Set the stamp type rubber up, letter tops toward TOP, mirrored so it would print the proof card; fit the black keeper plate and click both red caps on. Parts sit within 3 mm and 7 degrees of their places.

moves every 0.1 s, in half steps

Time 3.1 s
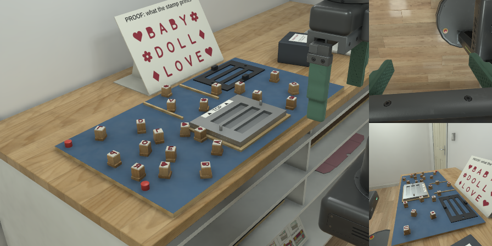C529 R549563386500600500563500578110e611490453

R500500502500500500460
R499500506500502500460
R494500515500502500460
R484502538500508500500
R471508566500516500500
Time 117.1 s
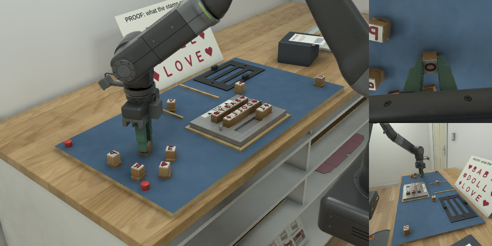C529 R474638482500600500531500595019e536516456

R502484500
R502458500
R506438503500498502500
R517432506498494500500
R542442515498480500500
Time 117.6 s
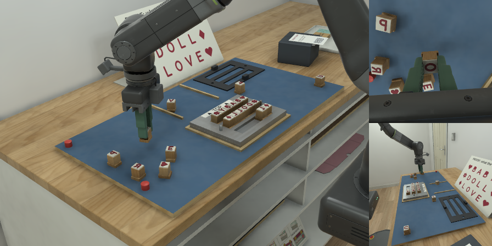C529 R476627482500600500529500596019e543511455

R574458530500464500500
R603474543500450500500
R620488549500442500500
R626498550500440500500
R628500550502438500500
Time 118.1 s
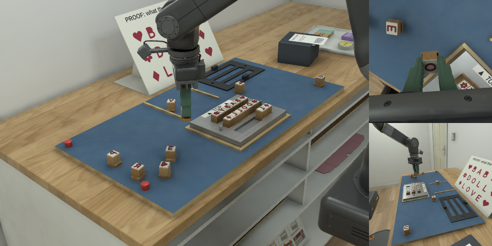C529 R502622493499600499484501599019e561500459

R629504552502438500500
R629508552502438498500
R622510549502440498500
R614510544502444498500
R588508534500456500500
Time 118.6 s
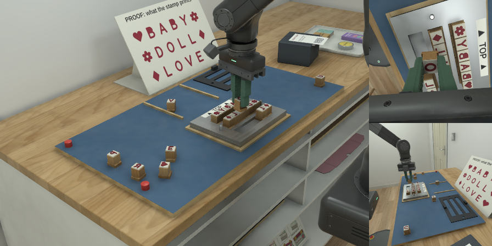C529 R534624506500600500435500576019e577495463

R555506522500472500500
R525504511502486498500
R508500503
hold
hold
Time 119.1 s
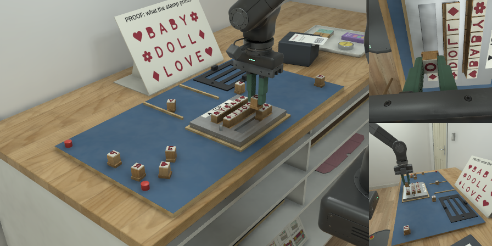C529 R542624509500600500425500566019e579495464

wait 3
R500500500
hold
R500500498
R500500498
hold
R500502500
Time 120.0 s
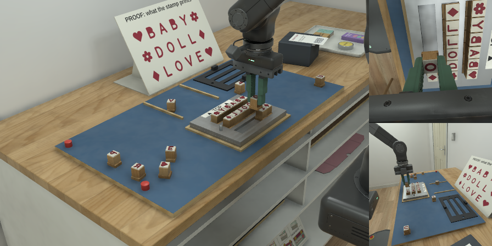C529 R541625509500600500425500566019e579495464

R502512500
R502524500
R502530500
R502530500
R502528500500500502500
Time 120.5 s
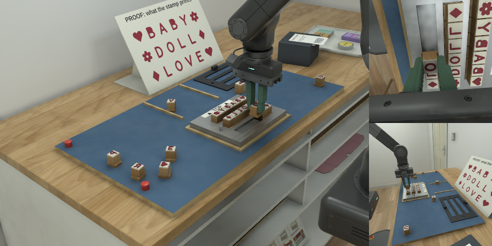C529 R542631509501600500425500566019e574497467

R502524502
R504520502
R502516502
R502510500
hold
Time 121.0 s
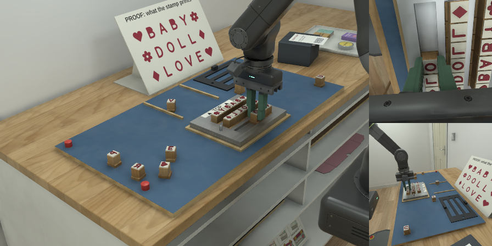C529 R542635510500600500425500566019e571498470

hold
R502504498500500500510
R502504498500500500509
hold
hold
R500486500
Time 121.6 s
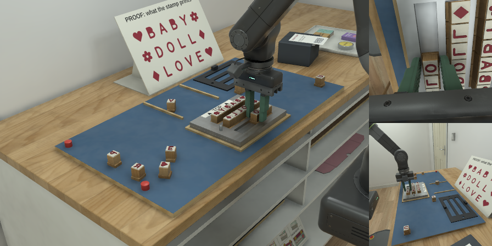C529 R542636510500600500425500566028e571499470

R502464500
R496448502500504500500
R487444506500508500500
R460452519500520500500
R427466534500538500500
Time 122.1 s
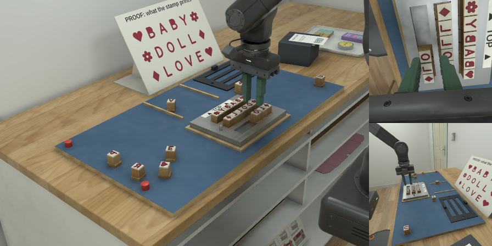C529 R538624512500600500430499572028e577495465

R399480550498552500500
R381494555498560500500
R374502558500564500500
R374508560500566500500
R380510558500564500500
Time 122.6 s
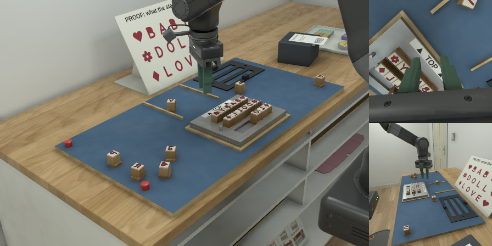C529 R511622525500600500472500596028e558506476

R389512553500558500500
R414508540502546502500
R448504524502528502500
R477500511500514502500
hold
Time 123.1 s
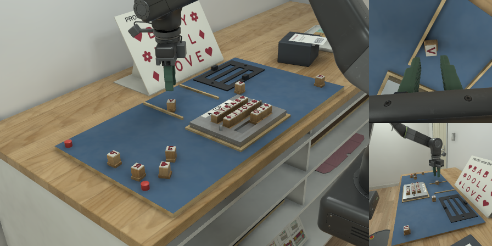C529 R488625536500600500514500599028e545516482

hold
hold
hold
hold
R502520500
R502540500
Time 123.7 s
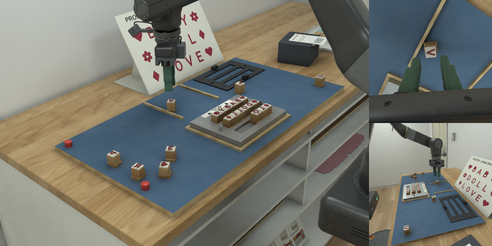C529 R487626536500600500514500599028e544517483

R502552500
R502548500
R502538500
R502524500
R502512498
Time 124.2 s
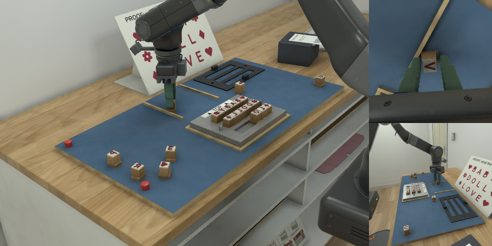C529 R487638536500600499514501599028e540522485

hold
hold
R502498500
R502498500502500500472
hold
hold
